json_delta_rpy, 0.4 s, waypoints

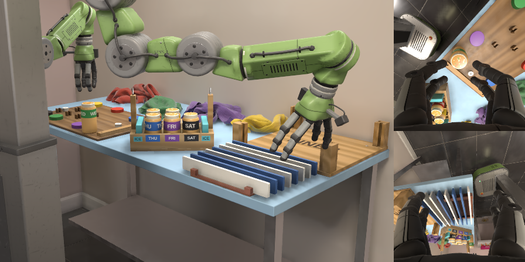R 291 -606 157, 11 33 -94, -95 31 0, 126, tips 18 -74 147, 18 74 147, -18 74 147, -18 -74 147. L 449 298 183, 0 0 -100, 83 55 0, 48, tips 18 32 146, 18 -32 147, -18 -32 147, -18 32 146. Base. Camera -832 -1076 532, 79 55 -27, 57 -82 0

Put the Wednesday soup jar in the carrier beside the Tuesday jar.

{"right": {"position": {"x": -1.3, "y": -1.3, "z": -0.4}, "index": {"index_x": 0.0, "index_y": -0.1, "index_z": 0.0}, "middle": {"middle_x": 0.0, "middle_y": -0.1, "middle_z": 0.0}, "ring": {"ring_x": 0.0, "ring_y": 0.1, "ring_z": 0.0}}, "left": {"position": {"x": 0.0, "y": -1.5, "z": -68.1}, "rotation": {"roll": 0.2, "pitch": 0.2, "yaw": 0.3}, "thumb": {"thumb_x": 0.0, "thumb_y": -0.5, "thumb_z": 0.8}, "index": {"index_x": 0.0, "index_y": 0.1, "index_z": 0.0}, "middle": {"middle_x": 0.0, "middle_y": -0.2, "middle_z": 0.0}, "ring": {"ring_x": 0.0, "ring_y": -0.2, "ring_z": 0.8}}, "base": {"forward": 0.0, "left": -0.1, "turn_left": 0.0}}
